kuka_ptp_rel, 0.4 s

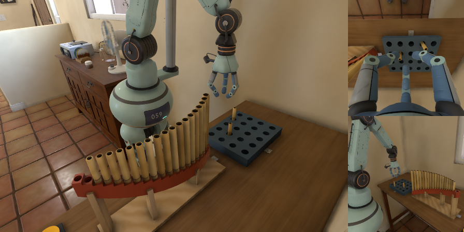R joints -22 10 125 -5 39 -36, 339 140 186, 0 -1 -100, 46 89 -1, 32, tips 0 -24 146, 21 12 147, -20 12 147. Torso joints 287. Base. Camera 780 -421 520, -69 50 -52, 62 79 -7

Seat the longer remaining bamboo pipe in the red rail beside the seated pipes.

PTP_REL {A1 -6.85, A2 8.78, A3 -4.44, A4 -1.78, A5 -3.92, A6 8.47}
GRIP(32.5)
